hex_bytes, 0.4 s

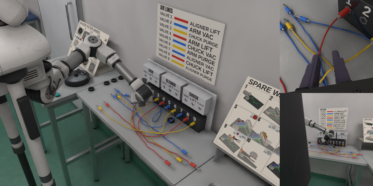R -7 851 1202, -11 71 70, 99 1 15, 23. Camera 917, 0 55 83, 100 1 0

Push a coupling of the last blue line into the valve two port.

9FA50DA8BA9A7FB556CB8
